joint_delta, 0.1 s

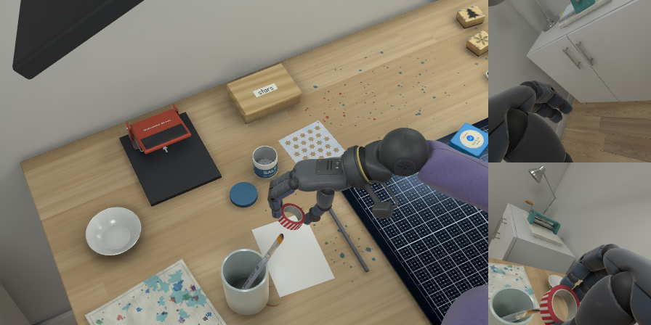R joints -8 41 22 122 61 -54 0, 447 -382 964, 34 27 -90, 92 12 38, 34, tips 16 14 105, 26 64 106, 7 64 106. L joints 31 28 1 94 28 -83 1, 563 392 921, 0 0 -100, -100 0 0, 83, tips 17 11 104, 26 -92 107, 7 -92 107. Torso joints 362. Camera 266 194 1926, 24 -54 -81, -94 -34 -6

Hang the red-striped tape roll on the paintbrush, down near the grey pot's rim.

R502481475497476516500485t503513498i500491498m500495499
